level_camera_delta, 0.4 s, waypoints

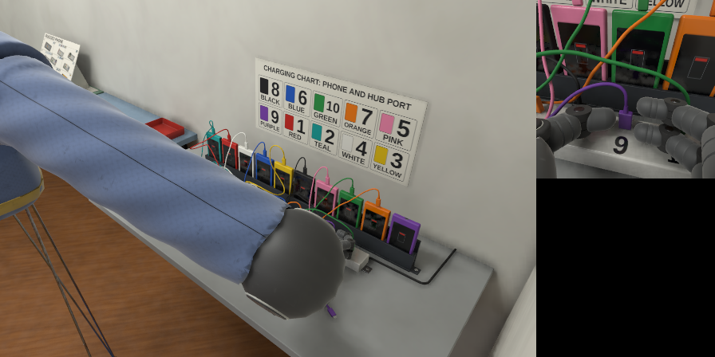R 195 755 871, 51 28 82, 85 -1 -53, 20, tips 0 -22 159, 15 21 160, -15 20 160. Base. Camera 1661, 0 54 84, 100 -1 0

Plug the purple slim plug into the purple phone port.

R490497485500500500495t500502500i500498500m500498500 B500500500
